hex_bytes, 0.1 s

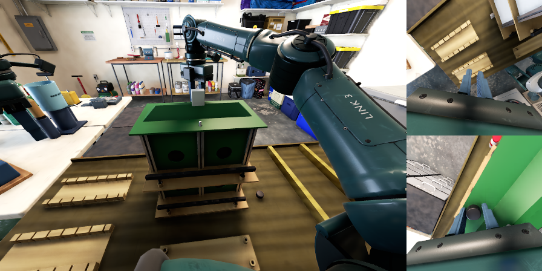R -24 186 497, 0 100 -1, 76 0 -66, 35. L -394 183 266, 1 100 0, 79 0 -62, 14. Base. Head -18 35. Camera 562, 0 58 81, 100 0 0

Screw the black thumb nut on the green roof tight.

8038037FC7FD7FF554AE0800800800800800800E06800800800800800
